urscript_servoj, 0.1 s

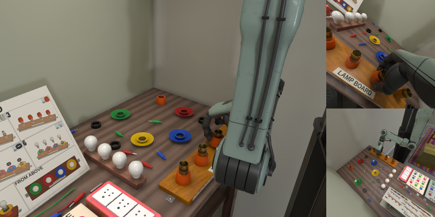R joints 97 -13 117 37 -96 -75, 167 -294 910, 0 1 -100, 96 -28 0, 37, tips 19 28 148, 31 83 150, 8 85 149, -13 52 67. Torso joints 787. Base. Camera 104 496 1447, 28 -83 -48, -95 -33 1
servoj([1.7016, -0.2352, 2.0407, 0.6405, -1.6730, -1.3062])
rq_move(173)
set_thumb([0.019, 0.028, 0.148])
set_index([0.031, 0.083, 0.150])
set_middle([0.008, 0.085, 0.149])
set_ring([-0.013, 0.052, 0.067])
set_torso([0.787])
set_base([0.000, 0.000, 0.0000])

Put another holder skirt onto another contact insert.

servoj([1.7017, -0.2400, 2.0126, 0.6378, -1.6438, -1.3272])
rq_move(207)
set_thumb([0.021, 0.042, 0.145])
set_index([0.030, 0.075, 0.148])
set_middle([0.007, 0.078, 0.147])
set_base([0.000, 0.000, 0.0001])
